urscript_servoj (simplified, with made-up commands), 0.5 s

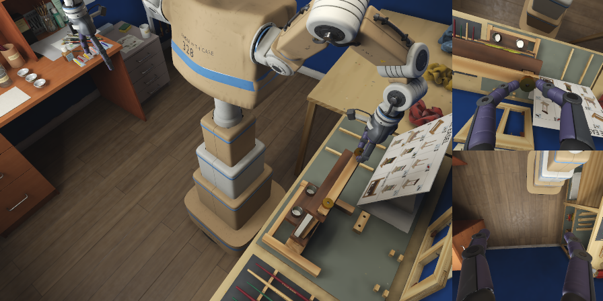R joints 146 26 -114 104 -83 48 70, 337 -231 541, 0 0 -100, 0 100 0, 126, tips 0 -74 146, 0 74 147. L joints 152 29 76 123 42 36 121, 29 562 400, 1 -13 -99, -93 -38 4, 27, tips 0 22 146, 0 -22 146. Torso joints 646. Base. Camera 643 673 1100, -41 -46 -79, -68 73 -6
right: servoj([2.5473, 0.4621, -1.9891, 1.8164, -1.4553, 0.8399, 1.2169])
right: rq_move(0)
right: set_thumb([0.000, -0.074, 0.146])
right: set_index([0.000, 0.074, 0.147])
left: servoj([2.6541, 0.4994, 1.3302, 2.1551, 0.7282, 0.6253, 2.1036])
left: rq_move(201)
left: set_thumb([0.000, 0.022, 0.146])
left: set_index([0.000, -0.022, 0.146])
set_torso([0.646])
set_base([0.000, 0.000, 0.0000])

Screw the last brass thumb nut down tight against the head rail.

left: servoj([2.5907, 0.5144, 1.3029, 2.1516, 0.8181, 0.6177, 1.3993])
left: rq_move(242)
left: set_thumb([0.000, 0.009, 0.141])
left: set_index([0.000, -0.003, 0.139])
